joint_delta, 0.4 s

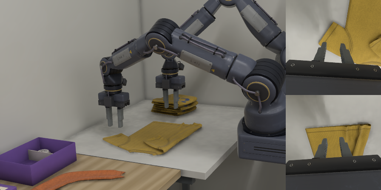R joints -25 49 -13 89 -12 49 113, 511 -82 867, 0 0 -100, -100 -1 0, 30. L joints -1 65 11 54 -33 67 -69, 639 142 842, 0 0 -100, -100 -1 0, 34. Torso joints 499. Base. Camera -308 1589 1362, 48 -85 -23, -87 -48 -5

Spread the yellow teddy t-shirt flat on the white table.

R525550505423507521479500 L501515500480500504494497
